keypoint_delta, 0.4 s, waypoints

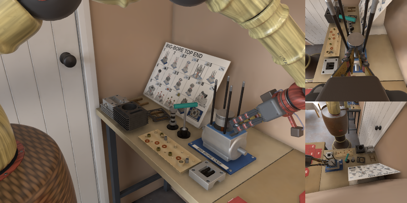R 281 420 699, -41 71 57, 81 0 58, 14. Base. Camera 562, 0 44 90, 100 0 0

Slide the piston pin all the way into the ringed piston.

R498500500494501495511500507 B500500500
